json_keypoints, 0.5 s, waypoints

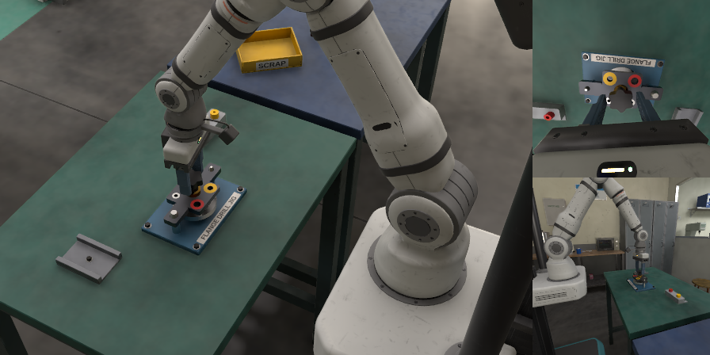R 513 -22 97, 0 0 -100, -15 99 0, 51. Base. Camera -49 779 1099, 31 -62 -72, -90 -44 0
{"arm": {"points": [512.3, -21.8, 216.8, 517.9, -57.6, 96.9, 507.4, 12.9, 96.6]}, "base": [0.0, 0.0, 0.000]}

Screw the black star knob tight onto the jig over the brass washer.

{"arm": {"points": [511.9, -22.4, 216.5, 544.6, -38.0, 96.7, 480.5, -7.0, 96.3]}, "base": [-0.1, 0.0, 0.000]}
